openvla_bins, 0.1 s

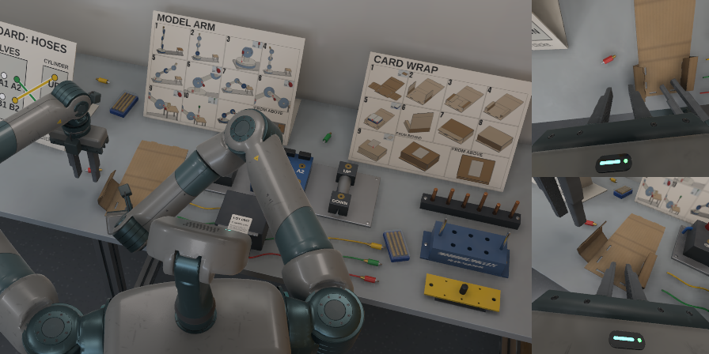R -326 80 1830, -14 -16 98, 99 -9 13, 22. L -449 -8 1816, -5 63 77, 97 22 -11, 37. Base. Camera 1488, 4 -64 -77

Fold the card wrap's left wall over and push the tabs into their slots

128 128 128 128 128 128 44 130 131 130 127 132 125 74 128 128 128
